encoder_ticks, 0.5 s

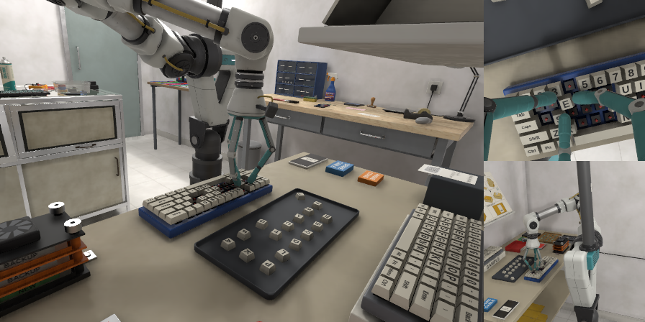R joints -33 116 33 118 -76 74 -2, 421 -291 49, 0 0 -100, -73 -69 0, 23, tips 0 -18 199, 15 9 199, -15 9 199. Torso joints 280. Base. Camera 802 -766 300, -60 73 -33, 76 65 7
1670,3366,2429,3395,1180,2887,2029,23,0,-18,199,15,9,199,-15,9,199,280,0,0,2048

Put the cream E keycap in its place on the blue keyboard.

1677,3365,2430,3394,1185,2894,2027,24,0,-18,199,16,9,199,-15,9,199,280,0,0,2048
